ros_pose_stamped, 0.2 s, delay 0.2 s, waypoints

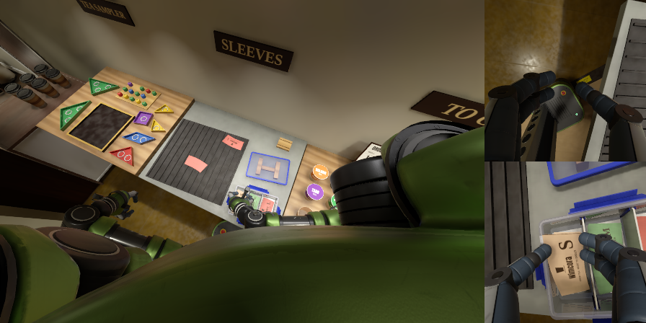R 261 -51 78, 48 -20 -86, -56 -82 -12, 34, tips 0 -26 145, 12 25 146, -12 25 147. L 311 419 153, 11 15 -98, 82 -57 1, 25, tips 0 22 146, 12 -20 147, -12 -21 147. Base. Camera 89 -14 866, 40 -9 -91, -23 -97 0
right_pose: {position: {x: 0.2607, y: -0.0509, z: 0.0782}, orientation: {x: 0.916, y: -0.300, z: 0.267, w: 0.019}}
right_gripper: {position: 0.0336}
right_thumb: {thumb_x: 0.0000, thumb_y: -0.0257, thumb_z: 0.1451}
right_index: {index_x: 0.0115, index_y: 0.0247, index_z: 0.1462}
right_middle: {middle_x: -0.0115, middle_y: 0.0252, middle_z: 0.1466}
left_pose: {position: {x: 0.3111, y: 0.4195, z: 0.1527}, orientation: {x: -0.882, y: -0.462, z: -0.083, w: 0.039}}
left_gripper: {position: 0.0250}
left_thumb: {thumb_x: 0.0000, thumb_y: 0.0218, thumb_z: 0.1457}
left_index: {index_x: 0.0115, index_y: -0.0201, index_z: 0.1468}
left_middle: {middle_x: -0.0115, middle_y: -0.0206, middle_z: 0.1468}
base: {forward: 0.0000, left: 0.0000, turn_left: 0.000}

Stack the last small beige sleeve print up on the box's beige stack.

right_pose: {position: {x: 0.2599, y: -0.0507, z: 0.0710}, orientation: {x: 0.915, y: -0.301, z: 0.266, w: 0.016}}
right_gripper: {position: 0.0380}
right_thumb: {thumb_x: 0.0000, thumb_y: -0.0287, thumb_z: 0.1452}
right_index: {index_x: 0.0115, index_y: 0.0278, index_z: 0.1463}
right_middle: {middle_x: -0.0115, middle_y: 0.0273, middle_z: 0.1466}
left_pose: {position: {x: 0.3110, y: 0.4202, z: 0.1525}, orientation: {x: -0.884, y: -0.458, z: -0.083, w: 0.036}}
left_gripper: {position: 0.0255}
left_thumb: {thumb_x: 0.0000, thumb_y: 0.0220, thumb_z: 0.1458}
left_index: {index_x: 0.0115, index_y: -0.0204, index_z: 0.1469}
left_middle: {middle_x: -0.0115, middle_y: -0.0209, middle_z: 0.1469}
base: {forward: 0.0003, left: -0.0002, turn_left: 0.001}
